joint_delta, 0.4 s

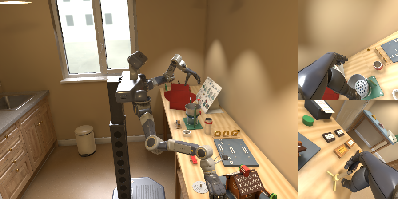R joints 73 69 -49 43 24 -69 36, 425 -766 104, 0 0 -100, 26 -97 0, 26, tips 15 26 124, 24 67 125, 6 67 125, -10 41 66, -21 39 60. L joints 29 100 -45 94 64 -114 58, 498 127 409, 7 -6 -100, -99 -11 -6, 96, tips 15 12 123, 21 -106 124, 4 -106 125, -13 -107 122, -28 -104 102. Torso joints 610. Base. Camera 106 -1525 942, 2 93 -37, 100 -4 -4

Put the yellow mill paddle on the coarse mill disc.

R500500500500500500500485t500508500i500491500m500491500r500500500l500500500 B500500500
